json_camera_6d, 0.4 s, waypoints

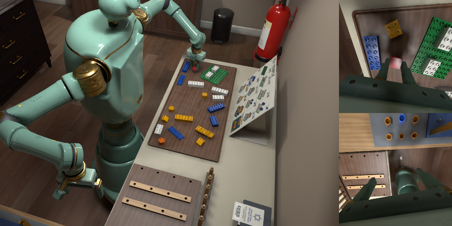R -294 271 934, -2 70 72, -99 -9 6, 110. L 162 -295 1752, -2 69 72, 84 40 -36, 31. Base. Camera 1091, 2 -70 -72
{"right": {"position": [-0.294, 0.271, 0.934], "rotation": [-0.106, 0.710, -0.697, -0.994, -0.090, 0.060], "gripper": 0.110}, "left": {"position": [0.162, -0.295, 1.752], "rotation": [0.543, -0.600, 0.588, 0.840, 0.403, -0.364], "gripper": 0.031}, "base": [0.000, 0.000, 0.000]}

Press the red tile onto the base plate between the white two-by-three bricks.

{"right": {"position": [-0.293, 0.271, 0.934], "rotation": [-0.106, 0.710, -0.696, -0.994, -0.090, 0.060], "gripper": 0.110}, "left": {"position": [0.233, -0.308, 1.746], "rotation": [0.549, -0.591, 0.591, 0.835, 0.413, -0.363], "gripper": 0.021}, "base": [0.000, 0.000, 0.000]}
